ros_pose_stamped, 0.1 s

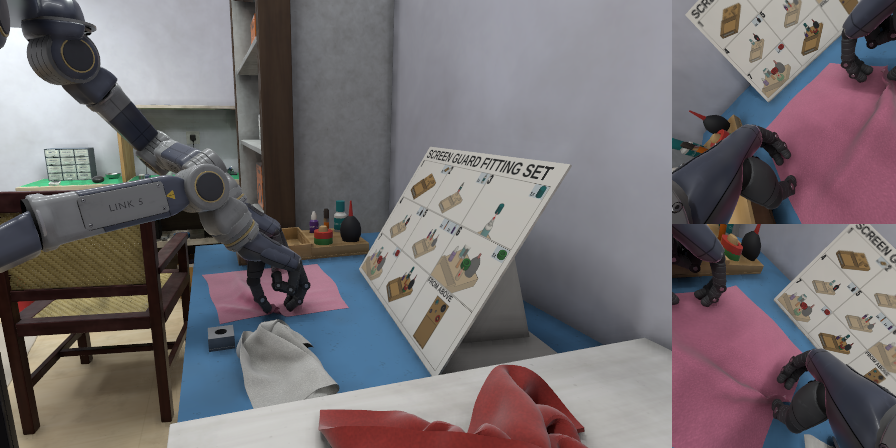R 448 -156 14, 0 0 -100, 98 19 0, 23, tips 16 32 122, 23 70 125, 6 68 124, -10 40 58, -21 40 53. L 450 53 14, 0 0 -100, -98 22 0, 24, tips 16 -31 123, 24 -71 125, 6 -68 124, -10 -41 58, -22 -41 53. Base. Camera 363 -831 310, 27 94 -23, 96 -27 0
right_pose: {position: {x: 0.4481, y: -0.1558, z: 0.0141}, orientation: {x: -0.636, y: -0.772, z: -0.001, w: 0.001}}
right_gripper: {position: 0.0226}
right_thumb: {thumb_x: 0.0158, thumb_y: 0.0316, thumb_z: 0.1224}
right_index: {index_x: 0.0234, index_y: 0.0702, index_z: 0.1246}
right_middle: {middle_x: 0.0061, middle_y: 0.0683, middle_z: 0.1237}
right_ring: {ring_x: -0.0100, ring_y: 0.0402, ring_z: 0.0583}
right_little: {little_x: -0.0211, little_y: 0.0397, little_z: 0.0526}
left_pose: {position: {x: 0.4505, y: 0.0530, z: 0.0143}, orientation: {x: 0.625, y: -0.781, z: 0.000, w: 0.000}}
left_gripper: {position: 0.0236}
left_thumb: {thumb_x: 0.0158, thumb_y: -0.0311, thumb_z: 0.1228}
left_index: {index_x: 0.0235, index_y: -0.0709, index_z: 0.1248}
left_middle: {middle_x: 0.0063, middle_y: -0.0685, middle_z: 0.1239}
left_ring: {ring_x: -0.0099, ring_y: -0.0408, ring_z: 0.0578}
left_little: {little_x: -0.0216, little_y: -0.0406, little_z: 0.0526}
base: {forward: 0.0000, left: 0.0000, turn_left: 0.000}

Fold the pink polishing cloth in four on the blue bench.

right_pose: {position: {x: 0.4491, y: -0.1556, z: 0.0116}, orientation: {x: -0.635, y: -0.772, z: 0.004, w: 0.003}}
right_gripper: {position: 0.0167}
right_thumb: {thumb_x: 0.0159, thumb_y: 0.0337, thumb_z: 0.1226}
right_index: {index_x: 0.0235, index_y: 0.0660, index_z: 0.1245}
right_middle: {middle_x: 0.0061, middle_y: 0.0656, middle_z: 0.1238}
right_ring: {ring_x: -0.0100, ring_y: 0.0408, ring_z: 0.0572}
right_little: {little_x: -0.0210, little_y: 0.0407, little_z: 0.0516}
left_pose: {position: {x: 0.4516, y: 0.0525, z: 0.0117}, orientation: {x: 0.624, y: -0.781, z: -0.005, w: 0.002}}
left_gripper: {position: 0.0263}
left_thumb: {thumb_x: 0.0149, thumb_y: -0.0268, thumb_z: 0.1248}
left_index: {index_x: 0.0232, index_y: -0.0683, index_z: 0.1251}
left_middle: {middle_x: 0.0063, middle_y: -0.0679, middle_z: 0.1260}
left_ring: {ring_x: -0.0099, ring_y: -0.0407, ring_z: 0.0662}
left_little: {little_x: -0.0215, little_y: -0.0392, little_z: 0.0600}
base: {forward: -0.0001, left: 0.0001, turn_left: 0.000}
